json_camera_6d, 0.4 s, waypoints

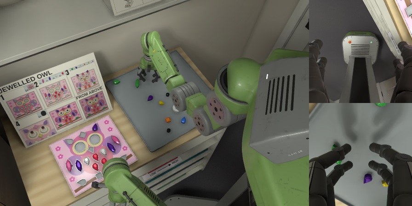R -27 -130 1477, -5 55 84, 99 11 -1, 31, tips 18 -23 147, 18 23 147, -18 23 146, -18 -23 146. L -122 344 1068, -5 54 84, 11 -83 54, 126, tips 18 74 147, 18 -74 147, -18 -74 147, -18 74 147. Base. Camera 1224, 5 -54 -84
{"right": {"position": [-0.027, -0.130, 1.477], "rotation": [0.102, -0.830, 0.548, 0.993, 0.113, -0.013], "gripper": 0.031, "thumb": [0.018, -0.023, 0.147], "index": [0.018, 0.023, 0.147], "middle": [-0.018, 0.023, 0.146], "ring": [-0.018, -0.023, 0.146]}, "left": {"position": [-0.122, 0.344, 1.068], "rotation": [-0.993, -0.117, 0.018, 0.108, -0.833, 0.542], "gripper": 0.126, "thumb": [0.018, 0.074, 0.147], "index": [0.018, -0.074, 0.147], "middle": [-0.018, -0.074, 0.147], "ring": [-0.018, 0.074, 0.147]}, "base": [0.000, 0.000, 0.000]}

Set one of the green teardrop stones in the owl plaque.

{"right": {"position": [0.015, -0.181, 1.523], "rotation": [0.052, -0.838, 0.543, 0.998, 0.069, 0.012], "gripper": 0.031, "thumb": [0.018, -0.023, 0.147], "index": [0.018, 0.024, 0.147], "middle": [-0.018, 0.023, 0.147], "ring": [-0.018, -0.023, 0.146]}, "left": {"position": [-0.122, 0.344, 1.068], "rotation": [-0.993, -0.117, 0.017, 0.108, -0.833, 0.542], "gripper": 0.126, "thumb": [0.018, 0.074, 0.147], "index": [0.018, -0.074, 0.147], "middle": [-0.018, -0.074, 0.147], "ring": [-0.018, 0.074, 0.147]}, "base": [0.000, 0.000, 0.000]}
